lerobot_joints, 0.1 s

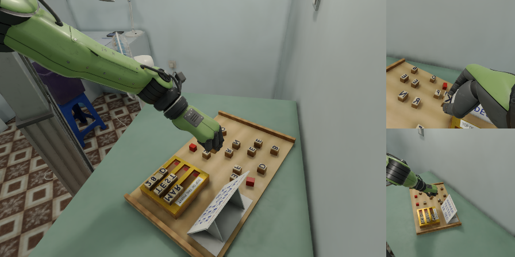R joints -44 65 96 -44 126, 290 -571 938, 24 1 -97, 32 -95 7, 8, tips 15 30 124, 16 61 126, 7 45 63, -10 43 55. Torso joints 896. Base. Camera 46 -919 1361, 37 67 -64, 84 -54 -8
{"j1.pos": -43.9, "j2.pos": 65.0, "j3.pos": 95.9, "j4.pos": -44.4, "j5.pos": 126.1, "grip.pos": 8, "thumb_x.pos": 15.1, "thumb_y.pos": 30.0, "thumb_z.pos": 124.1, "index_x.pos": 15.6, "index_y.pos": 61.3, "index_z.pos": 125.8, "middle_x.pos": 6.7, "middle_y.pos": 44.6, "middle_z.pos": 62.9, "ring_x.pos": -9.9, "ring_y.pos": 42.9, "ring_z.pos": 55.4, "t1.pos": 895.9, "forward.pos": 0.0, "left.pos": 0.0, "turn_left.pos": 0.0}

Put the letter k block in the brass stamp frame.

{"j1.pos": -53.7, "j2.pos": 71.8, "j3.pos": 95.6, "j4.pos": -40.0, "j5.pos": 136.3, "grip.pos": 0, "thumb_x.pos": 16.3, "thumb_y.pos": 47.0, "thumb_z.pos": 119.2, "index_x.pos": 18.3, "index_y.pos": 44.0, "index_z.pos": 119.8, "middle_x.pos": 6.7, "middle_y.pos": 44.7, "middle_z.pos": 63.0, "ring_x.pos": -9.8, "ring_y.pos": 42.5, "ring_z.pos": 55.6, "t1.pos": 895.9, "forward.pos": 0.0, "left.pos": 0.0, "turn_left.pos": 0.0}
